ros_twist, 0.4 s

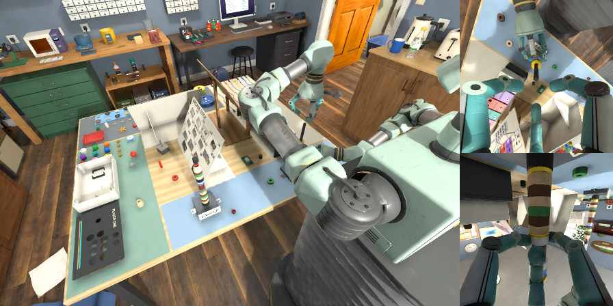R 461 -54 145, 70 70 -17, -55 67 49, 26, tips 0 -17 139, 19 16 151, 18 -10 95. L 462 -47 345, 0 0 -100, -91 42 0, 44, tips 0 31 132, 26 -15 132, -26 -15 132. Base. Camera -75 504 857, 66 -27 -70, -42 -91 -5

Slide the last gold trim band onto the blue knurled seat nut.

right_twist: {linear: {x: -0.001, y: 0.001, z: 0.000}, angular: {x: 0.00, y: 0.00, z: 0.00}}
right_gripper: {position: 0.050}
right_thumb: {thumb_x: 0.000, thumb_y: -0.099, thumb_z: 0.023}
right_index: {index_x: 0.065, index_y: 0.040, index_z: 0.008}
right_middle: {middle_x: 0.000, middle_y: 0.000, middle_z: 0.000}
left_twist: {linear: {x: -0.001, y: 0.001, z: 0.000}, angular: {x: 0.00, y: 0.00, z: 0.00}}
left_gripper: {position: 0.044}
left_thumb: {thumb_x: 0.000, thumb_y: 0.000, thumb_z: 0.000}
left_index: {index_x: 0.000, index_y: 0.000, index_z: 0.000}
left_middle: {middle_x: 0.000, middle_y: 0.000, middle_z: 0.000}
cmd_vel: {linear: {x: 0.000, y: 0.001}, angular: {z: 0.002}}
